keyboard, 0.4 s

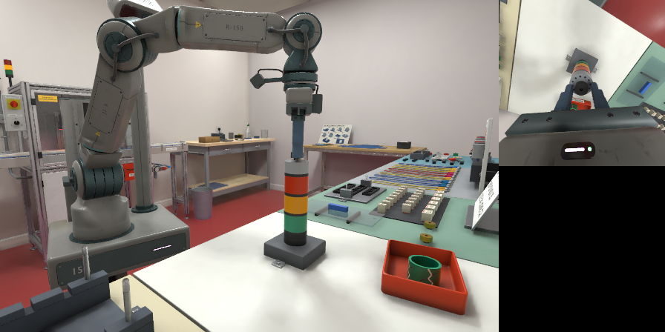R 100 56 556, -1 100 0, 18 0 98, 35. Camera 286, 0 16 99, 100 1 0

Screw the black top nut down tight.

> e26 x35
